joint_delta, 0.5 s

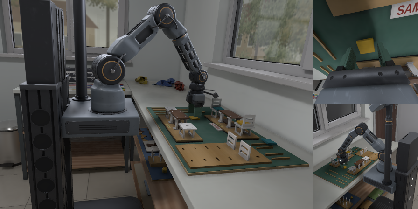R joints -14 39 105 -1 36 14, 499 109 51, 1 -1 -100, 2 -100 1, 58. Torso joints 465. Base. Camera 49 -905 372, 23 94 -26, 97 -22 6

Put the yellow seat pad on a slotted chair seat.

R504518498509488478500 B500500500
